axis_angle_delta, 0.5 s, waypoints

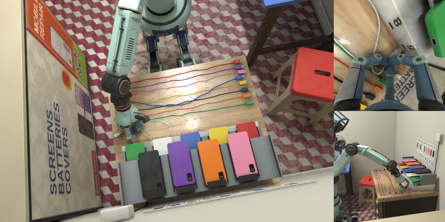R 625 -215 16, 50 -2 -87, 36 -90 23, 1, tips 0 -8 133, 7 4 130, -7 6 133. Base. Camera 867 -41 1054, -28 -2 -96, 17 98 -7

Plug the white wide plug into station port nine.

position: 0.3 0.0 0.1; rotation: 0.69 -0.62 -0.38 3.8; gripper: 0.0; thumb: 0.0 0.3 -0.2; index: -0.1 -0.1 -0.1; middle: 0.4 -0.4 -0.3
base: 0.0 0.0 0.0
